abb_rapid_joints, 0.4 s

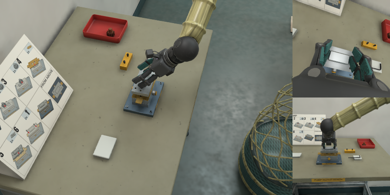R joints 131 3 47 93 88 60 106, 864 72 124, 63 -23 -75, -35 -94 -1, 62. Torso joints 504. Camera 931 1039 1132, -5 -65 -76, -100 8 0
MoveAbsJ [130.9,3.4,46.9,93.0,88.3,60.2,105.5], vmax, fine, tool0;
g_MoveTo 61.5;
Set_torso [504.2];

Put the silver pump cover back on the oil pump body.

MoveAbsJ [130.6,3.2,46.8,93.1,87.9,60.0,106.1], vmax, fine, tool0;
g_MoveTo 51.7;
